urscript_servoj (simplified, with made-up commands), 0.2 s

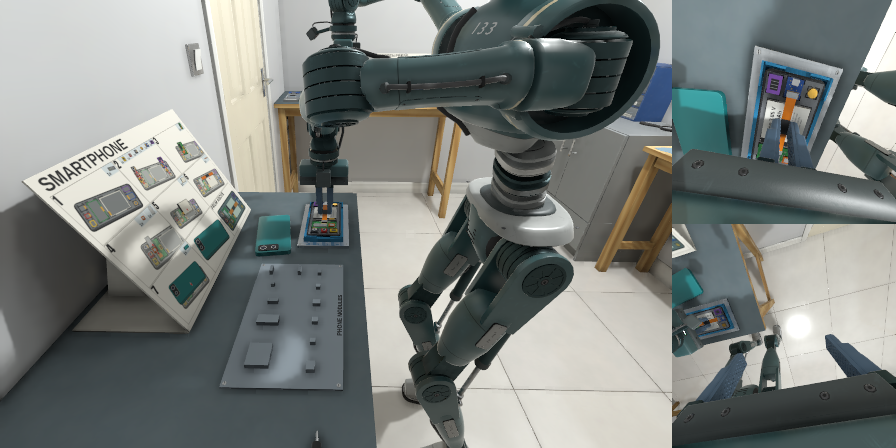R joints -22 124 30 121 120 -78 44, 359 -289 1132, 0 0 -100, 0 -100 0, 110. L joints 88 8 -111 93 -93 68 -3, 396 -26 891, 0 -1 -100, -100 -2 0, 11. Torso joints 455. Base. Camera 347 716 1280, 3 -86 -50, -100 -3 0
right: servoj([-0.3780, 2.1655, 0.5311, 2.1178, 2.0860, -1.3594, 0.7600])
right: rq_move(0)
left: servoj([1.5302, 0.1343, -1.9444, 1.6207, -1.6293, 1.1875, -0.0495])
left: rq_move(229)
set_torso([0.455])
set_base([0.000, 0.000, 0.0000])

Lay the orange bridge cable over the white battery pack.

left: servoj([1.5290, 0.1340, -1.9456, 1.6203, -1.6307, 1.1861, -0.0490])
left: rq_move(194)
